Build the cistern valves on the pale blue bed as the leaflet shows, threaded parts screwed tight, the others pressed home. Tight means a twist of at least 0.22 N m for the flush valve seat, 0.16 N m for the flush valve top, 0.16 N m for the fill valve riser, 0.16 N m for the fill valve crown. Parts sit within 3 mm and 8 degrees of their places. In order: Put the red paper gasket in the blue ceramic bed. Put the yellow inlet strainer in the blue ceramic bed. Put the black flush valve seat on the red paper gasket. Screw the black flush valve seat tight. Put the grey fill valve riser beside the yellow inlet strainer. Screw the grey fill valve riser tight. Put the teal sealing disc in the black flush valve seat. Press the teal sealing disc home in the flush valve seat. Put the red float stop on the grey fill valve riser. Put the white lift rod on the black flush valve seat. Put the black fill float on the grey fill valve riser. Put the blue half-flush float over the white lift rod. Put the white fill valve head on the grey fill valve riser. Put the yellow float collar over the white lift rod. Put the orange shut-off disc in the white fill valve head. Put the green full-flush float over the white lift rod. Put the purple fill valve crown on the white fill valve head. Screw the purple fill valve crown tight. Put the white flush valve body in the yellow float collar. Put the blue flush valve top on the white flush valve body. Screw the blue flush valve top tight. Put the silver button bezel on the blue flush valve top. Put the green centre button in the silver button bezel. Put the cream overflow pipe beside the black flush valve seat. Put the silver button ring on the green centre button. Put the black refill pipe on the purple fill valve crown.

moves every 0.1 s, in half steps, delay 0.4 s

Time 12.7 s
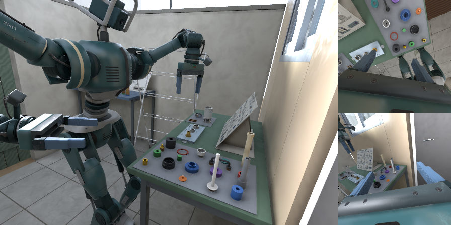C518 R457551349598503518518500402110e382477345 L526545443500600500413500451088e521479517

L500602498
L500604498
L500604498
L500602500e514552474
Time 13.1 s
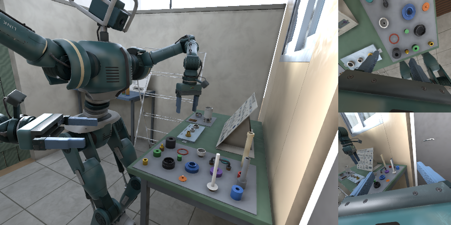C518 R457551349598503518518500402110e382477345 L526567443500600500413500451078e525487514

L500598500e512560480
L500582500e510564490
L500562500e507550497
L500532500
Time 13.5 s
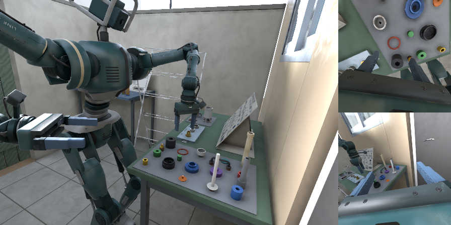C518 R457551349598503518518500402110e382477345 L526589443500600500412500452078e529498508

hold
hold
hold
L505512497
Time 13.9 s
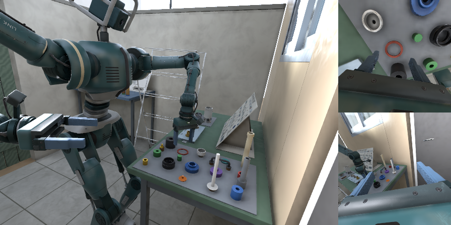C518 R457551349598503518518500402110e382477345 L526606443500600500412500452078e531510505

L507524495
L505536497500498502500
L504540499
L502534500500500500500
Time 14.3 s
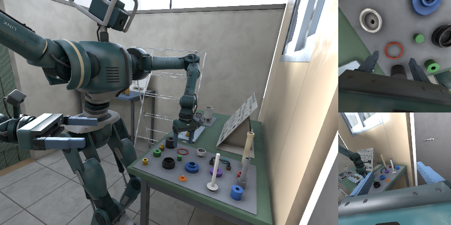C518 R457551349598503518518500402110e382477345 L526608443500600500412500452078e531511505

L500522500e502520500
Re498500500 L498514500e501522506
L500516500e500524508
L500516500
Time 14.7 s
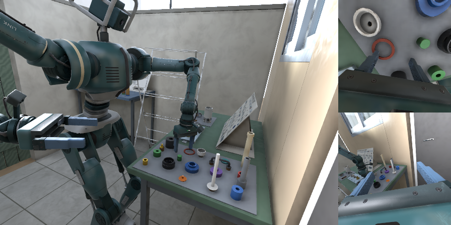C518 R457551349598503518518500402110e382477345 L527615443500600500413500451078e531516503

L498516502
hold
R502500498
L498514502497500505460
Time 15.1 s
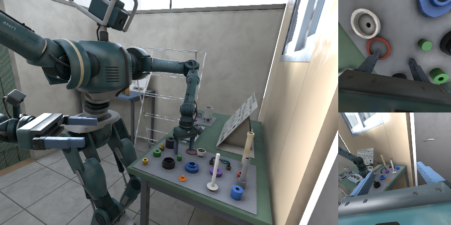C518 R457550349598503518518500402110e382477345 L527617442502600501413502452078e531519503

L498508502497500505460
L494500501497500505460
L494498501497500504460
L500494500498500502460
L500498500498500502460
